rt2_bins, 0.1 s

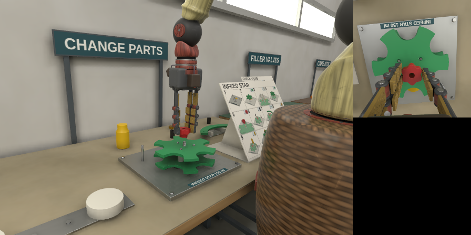R 430 -64 958, 0 0 -100, 46 89 1, 40. Base. Camera 182 525 1140, 41 -88 -23, -90 -43 2

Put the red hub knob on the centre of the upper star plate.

0 128 128 127 128 128 129 193 128 128 128
